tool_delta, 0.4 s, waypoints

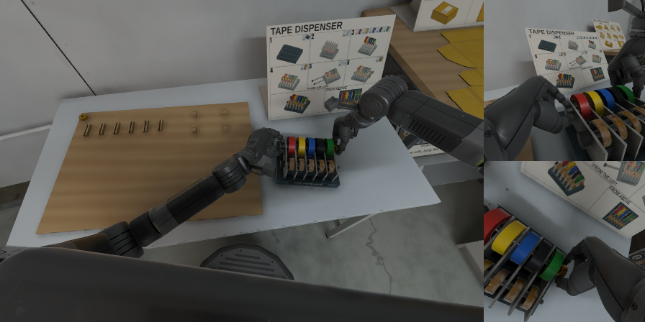R 294 560 372, -3 91 -42, 5 42 91, 11, tips 15 28 124, 15 63 125, 6 45 63, -10 43 56, -22 42 51. L 119 556 380, 69 67 28, -7 44 -89, 8, tips 15 -30 124, 16 -61 126, 6 -45 62, -10 -43 56, -22 -42 51. Base. Head 7 58. Camera 621, 0 87 50, 100 1 0

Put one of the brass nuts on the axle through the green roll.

R502500500519501500489t502514497i502486495m500500500r500500500l500500500 L502504502525500522492t502486496i502515495m500500500r500500500l500500500 B500500500 E499500
